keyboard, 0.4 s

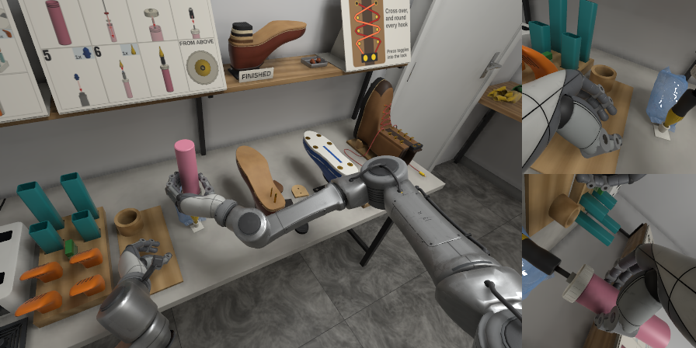R -157 504 516, -35 -2 94, -94 0 -35, 40, tips 14 20 134, 26 75 135, 6 76 135, -11 77 131. L -222 649 390, 36 66 66, 88 0 -48, 30, tips 15 -28 134, 25 -74 135, 7 -74 135, -11 -44 72. Base. Camera 713, 5 67 74, 100 -7 0

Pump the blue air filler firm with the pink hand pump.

R> d1 r62 w1 x15
